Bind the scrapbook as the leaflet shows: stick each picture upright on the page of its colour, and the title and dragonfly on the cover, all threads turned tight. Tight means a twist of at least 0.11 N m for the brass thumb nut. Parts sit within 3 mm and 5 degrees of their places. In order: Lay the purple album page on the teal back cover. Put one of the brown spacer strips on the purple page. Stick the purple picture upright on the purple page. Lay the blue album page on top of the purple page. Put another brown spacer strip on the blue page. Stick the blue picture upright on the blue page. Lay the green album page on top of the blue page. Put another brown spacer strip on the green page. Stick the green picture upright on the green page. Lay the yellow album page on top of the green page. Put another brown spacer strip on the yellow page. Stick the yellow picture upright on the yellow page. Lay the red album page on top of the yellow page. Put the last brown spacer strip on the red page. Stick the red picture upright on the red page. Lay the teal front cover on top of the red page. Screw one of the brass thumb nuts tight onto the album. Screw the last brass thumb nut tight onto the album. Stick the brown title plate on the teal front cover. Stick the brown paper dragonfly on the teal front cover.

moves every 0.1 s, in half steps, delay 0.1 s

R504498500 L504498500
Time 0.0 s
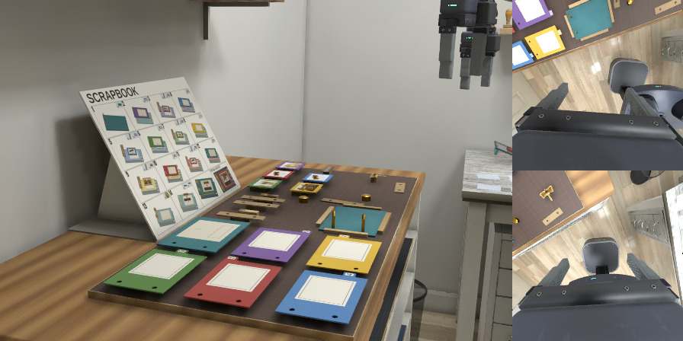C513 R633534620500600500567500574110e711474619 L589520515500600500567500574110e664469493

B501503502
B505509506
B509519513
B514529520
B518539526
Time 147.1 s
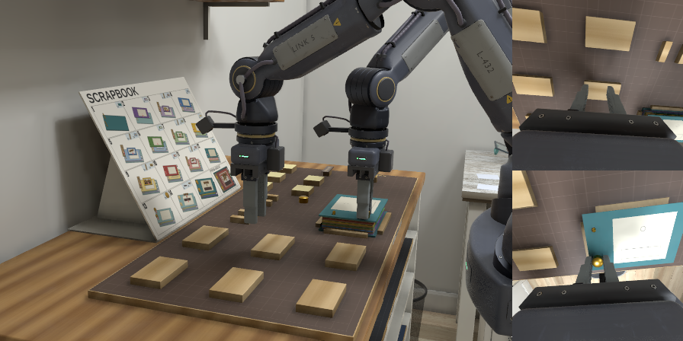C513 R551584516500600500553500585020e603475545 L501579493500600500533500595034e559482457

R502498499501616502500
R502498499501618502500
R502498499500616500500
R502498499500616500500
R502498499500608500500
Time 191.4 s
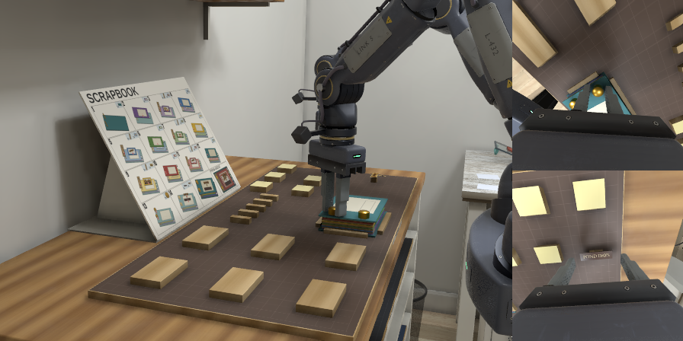C513 R547583636500600500533500594086e605489595 L538584521500600500432500573028e577474476

L502500499500390500483
L501500497500392500500
L501498497500400500500
L501498497500438500500
L501498497500484500500
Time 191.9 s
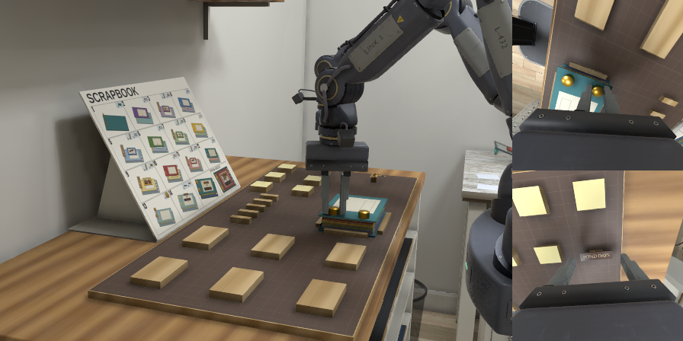C513 R547583636500600500533500594086e605489595 L538584521500600500401500490020e584474483

L501498497500544500500
L501498497500588500500
L501498497500612500500
L501498497500618500500
L501498497500616500500
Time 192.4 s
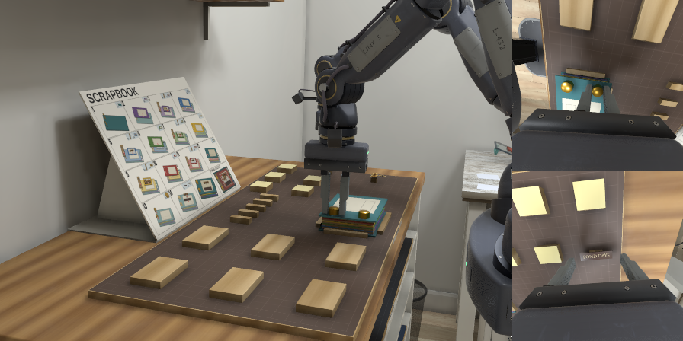C513 R547583636500600500533500594086e605489595 L538584521500600500411500546020e579474478

L501498497502616499500
L501498497502616499500
L501498497500614500500
L501498497500614500500
L501498497500618500500
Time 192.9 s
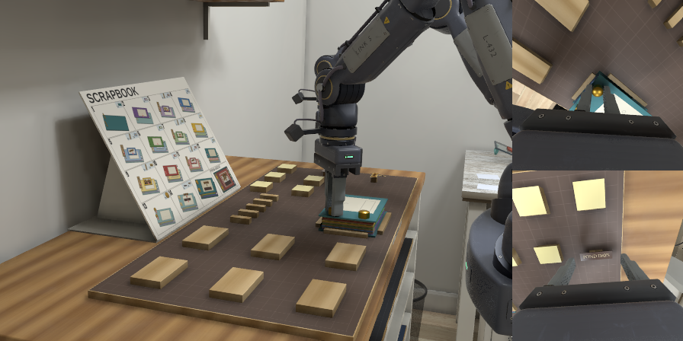C513 R547583636500600500533500594086e605489595 L538584521500600500495500600020e572476470

L501498497500616500500
L501498497500618500500
L501498497500614500500
L501498497500616500500
L501498497500616500500
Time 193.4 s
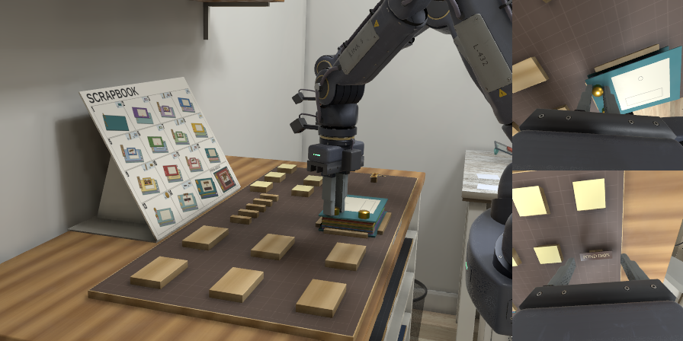C513 R547583636500600500533500594086e605489595 L538584521500600500583500556020e565478464

L501498497500616500500
L501498497500614500500
L501498497500616500500
L501498497500614500500e471520478
L501498497500618500500
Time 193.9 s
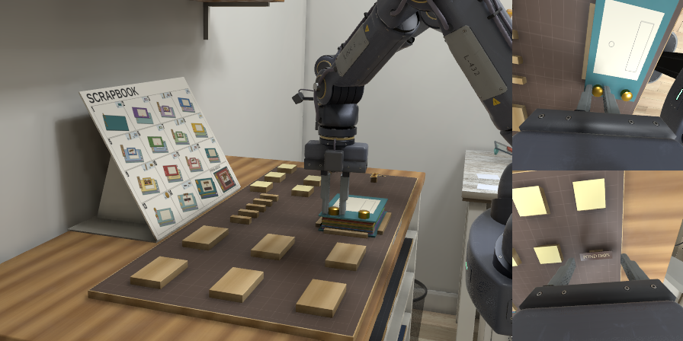C513 R547583636500600500533500594086e605489595 L538585521500600500590500456020e559482459

L501498497500616500500
L501498497500614500500
L501498497500616500500
L501498497500616500500
L504498499500618500500
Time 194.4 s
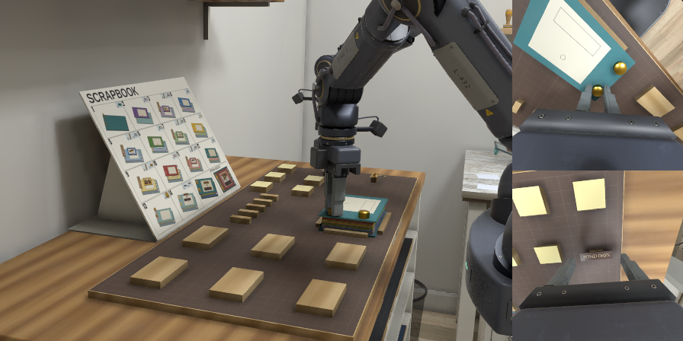C513 R547583635500600500533500594086e605489595 L538584521500600500509500400020e553487454

L503498497500618500500
L501498497500616500500
L501500497500608500500
L501500497500572500500
L501500497500530500500
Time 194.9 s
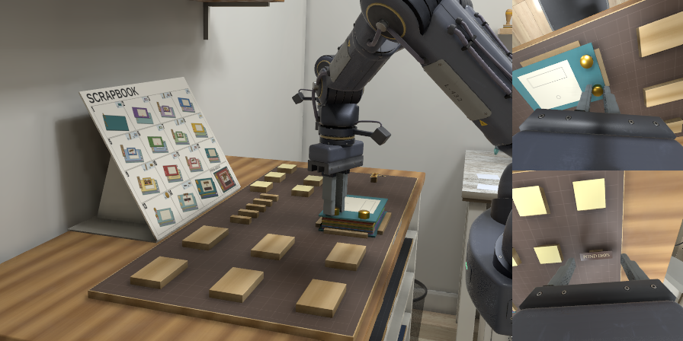C513 R547583635500600500533500594086e605489595 L538584521500600500422500438020e548492450

hold
hold
R502508495
R502518493500498500500
R502524493
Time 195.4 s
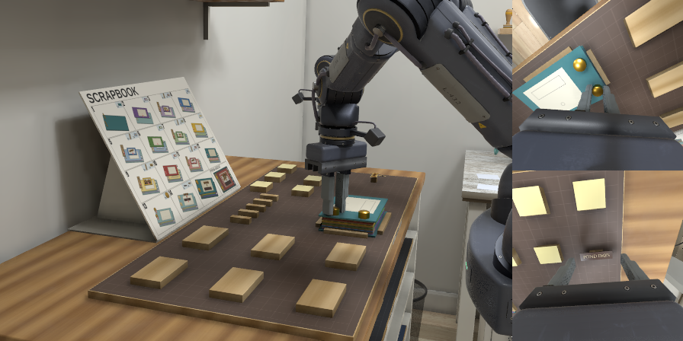C513 R547584635500600500533500595086e605489596 L538584521500600500418500443020e548492450

R502524495
R501518497
R502510499500500500477 L501500497500500500512
hold
R501500497
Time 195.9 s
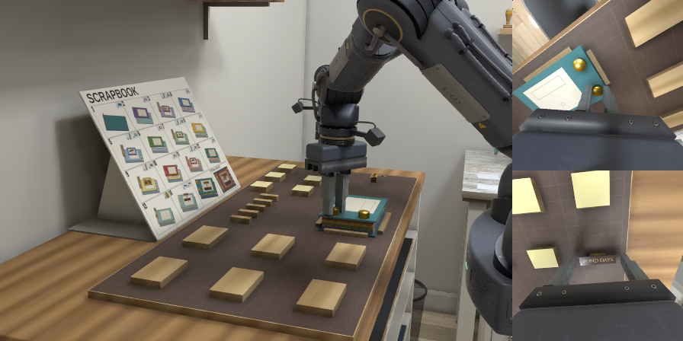C513 R548589635500600500532500595086e604491596 L538584521500600500418500443020e548492450

R501500497
hold
hold
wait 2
R501478497500500500490 L501480496
R502456489 L499464492500494500540
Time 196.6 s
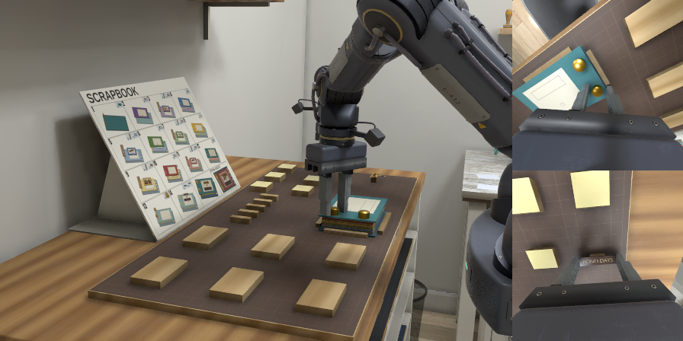C513 R547589635500600500532500595069e604491596 L538584521500600500418500443032e548492450

R504442458 L496456478500462500540
R509450425 L491462463500430500540
R511466399 L486464450500410500540
R512484385 L486468443500406500540
R512496379 L486470443500406500540
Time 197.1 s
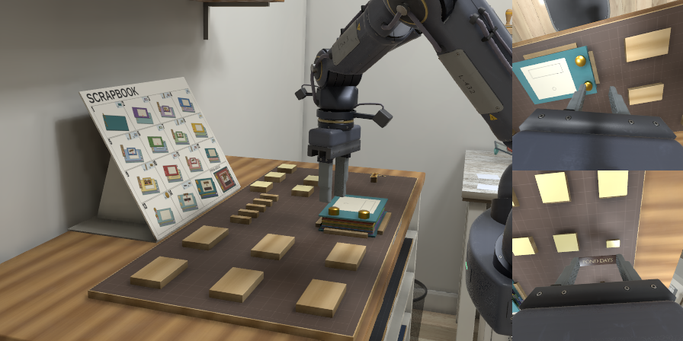C513 R549579619500600500532500595069e611480587 L535574513500600500456500410057e558484443

R511498381 L487474445500408500540
R511498381 L485474446500408500531
R512498383 L486474448500408500500
R512498383 L486474448500408500500
R514498383 L487474445500408500500
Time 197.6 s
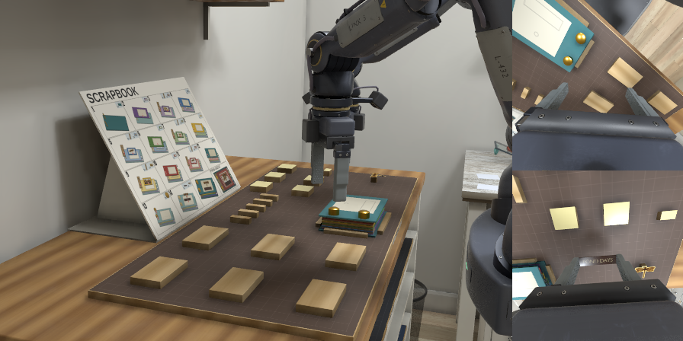C513 R552578588500600500532500595069e616474578 L531568499500600500537500407110e571477437

R512498385 L486472443500408500500
R513500381 L486474441498408501500
R512500383 L488486455498424501500
R512500383 L494498470500442500500
R512498385498502501500 L497502486500468500500
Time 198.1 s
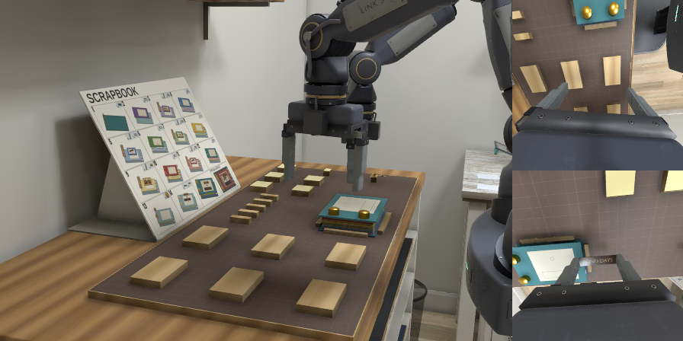C513 R554578558500600500532499595069e615472568 L528563486500600500591500459110e579474434

R512500390
R510510416
R508518444
R504514475
hold
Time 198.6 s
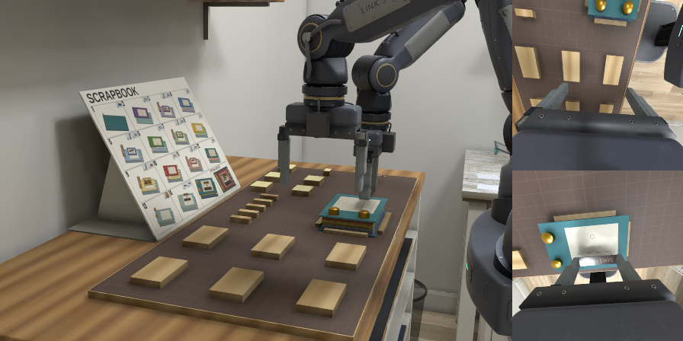C513 R556581536500600500533500594069e611472560 L527563484500600500595500467110e579474434

hold
hold
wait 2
R503500503 L503498501
L503498503
R503500503
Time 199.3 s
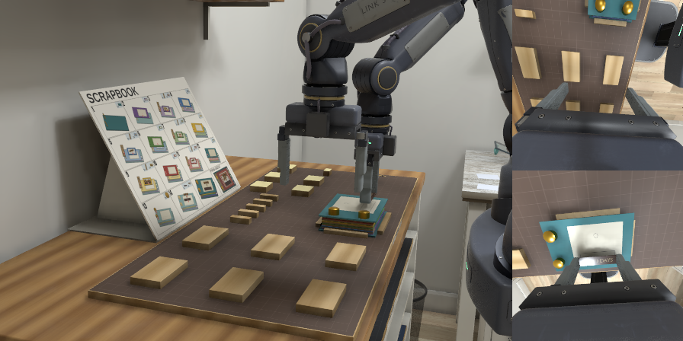C513 R557581536500600500533500594069e612472560 L527563485500600500594500467110e579474434

hold
hold
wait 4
R500506500500498500500
R500512500
R500516500
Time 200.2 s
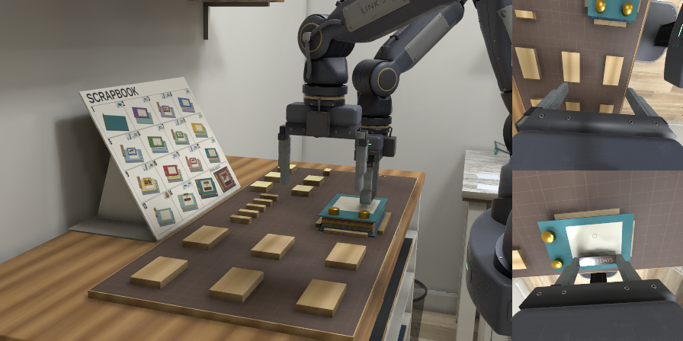C513 R556583536500600500532500595069e610472560 L527563485500600500594500467110e579474434

R502514499
R502510499
R503506501500500500510
R503502501500500500508
hold
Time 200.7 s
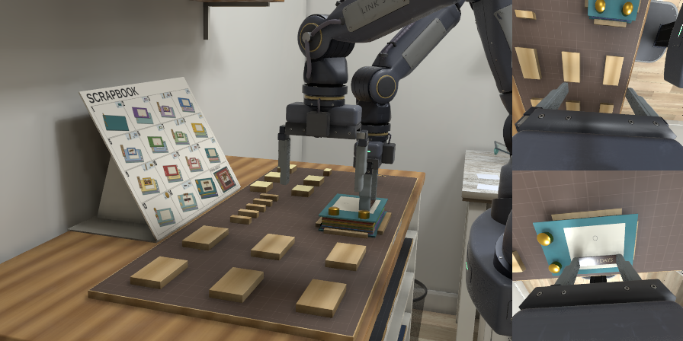C513 R556585536500600500532500595069e609473560 L527563485500600500594500467110e579474434

hold
hold
hold
hold
R502490499
R502482499500500500463
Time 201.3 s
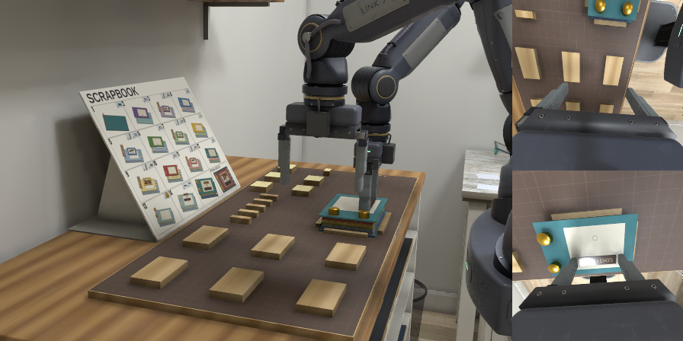C513 R556585536500600500532500595077e609473560 L527563485500600500594500467110e579474434

R502482499
hold
hold
R502504499
R503508501
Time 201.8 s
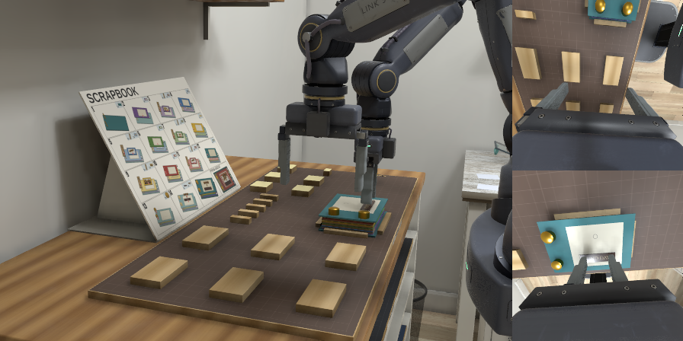C513 R556582536500600500532500595040e610472560 L527563485500600500594500467110e579474434

R503512501
R503512501
R503510501
R503506501
hold
